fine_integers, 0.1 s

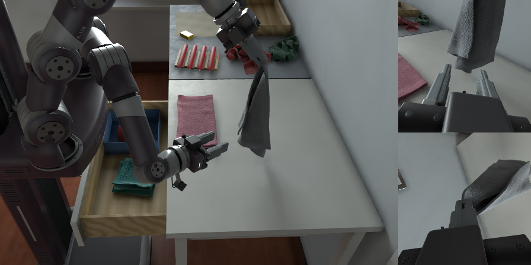R 580 -51 527, 64 -25 -73, -72 15 -68, 3. L 475 -123 309, 78 60 -17, 61 -79 -1, 45. Base. Camera 377 -855 1015, 5 74 -67, 100 -4 2
58048,-5096,52729,-16050,20642,-8939,273,47457,-12335,30852,-20179,-6823,-16886,4484,0,0,0

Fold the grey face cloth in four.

58043,-5097,52740,-16029,20655,-8930,17,48257,-12057,31251,-20216,-7030,-16708,4184,6,2,0
